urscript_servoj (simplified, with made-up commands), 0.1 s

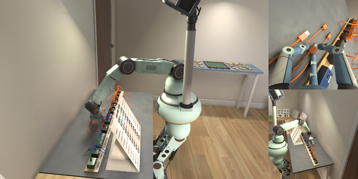R joints -24 71 71 129 -66 29, 545 68 21, 6 -73 -69, -87 -37 32, 28, tips 0 -22 147, 19 12 146, -18 12 146. Torso joints 313. Base. Camera 188 1374 843, 6 -91 -41, -100 -8 4
servoj([-0.4223, 1.2385, 1.2318, 2.2507, -1.1474, 0.5055])
rq_move(205)
set_thumb([0.000, -0.022, 0.147])
set_index([0.019, 0.012, 0.146])
set_middle([-0.018, 0.012, 0.146])
set_torso([0.313])
set_base([0.000, 0.000, 0.0000])

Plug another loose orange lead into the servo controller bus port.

servoj([-0.4209, 1.2426, 1.2299, 2.2484, -1.1455, 0.5068])
rq_move(214)
set_thumb([0.000, -0.016, 0.147])
set_index([0.016, 0.010, 0.147])
set_middle([-0.015, 0.009, 0.147])
set_base([0.000, 0.000, -0.0001])
